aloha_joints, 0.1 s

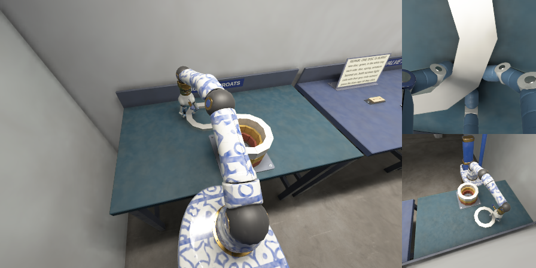R joints 5 61 26 50 -24 73 -55, 683 63 20, 1 -1 -100, 32 95 -1, 34, tips 0 -28 146, 18 14 144, -18 14 144. Torso joints 486. Base. Camera 15 134 654, 61 -14 -78, -22 -98 0
[0.081, 1.059, 0.456, 0.876, -0.425, 1.277, -0.957, 0.24, 0.000, -0.028, 0.146, 0.018, 0.014, 0.144, -0.018, 0.014, 0.144, 0.486, 0.000, 0.000, 0.000]

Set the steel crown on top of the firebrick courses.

[0.076, 1.028, 0.463, 0.831, -0.413, 1.348, -0.969, 0.12, 0.000, 0.003, 0.130, -0.007, -0.007, 0.125, 0.007, -0.009, 0.124, 0.486, 0.000, 0.000, 0.000]
